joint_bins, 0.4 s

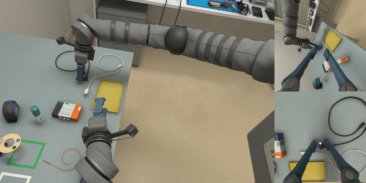R joints 65 36 -58 49 -144 94 -31, 704 -408 830, 17 3 -99, 19 -98 0, 27. L joints 37 11 -50 97 -134 53 -119, 534 -192 944, 26 -90 -36, -24 30 -92, 27. Camera 400 174 1500, 4 -64 -77, -97 -20 11

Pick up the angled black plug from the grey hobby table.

125 128 129 127 129 124 129 56 128 128 128 128 128 128 128 56
